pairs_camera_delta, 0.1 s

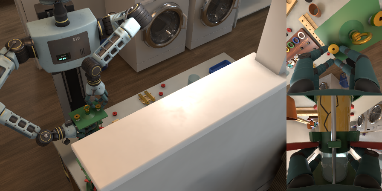R -258 133 1544, 82 -25 52, -56 -58 59, 69, tips 19 -42 131, 19 43 131, -19 38 131, -19 -38 131. L -212 35 1517, 2 70 71, -100 -1 4, 25, tips 19 20 130, 19 -21 131, -19 -8 127, -19 8 127. Base. Camera 1343, -2 -70 -71

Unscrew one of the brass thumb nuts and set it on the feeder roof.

R: position x=+0 y=+0 z=+0 grip=-15 thumb thumb_x=+0 thumb_y=+33 thumb_z=-7 index index_x=+2 index_y=-50 index_z=-17 middle middle_x=+2 middle_y=-47 middle_z=-18 ring ring_x=+2 ring_y=+46 ring_z=-16 | L: position x=+11 y=+2 z=-2 rotation rx=+0.7 ry=+24.2 rz=+24.6 grip=+5 thumb thumb_x=+0 thumb_y=+2 thumb_z=-1 index index_x=+0 index_y=-2 index_z=+0 middle middle_x=+0 middle_y=-2 middle_z=+0 ring ring_x=+0 ring_y=+2 ring_z=+0 | base forward=+0 left=+0 turn_left=+0.0
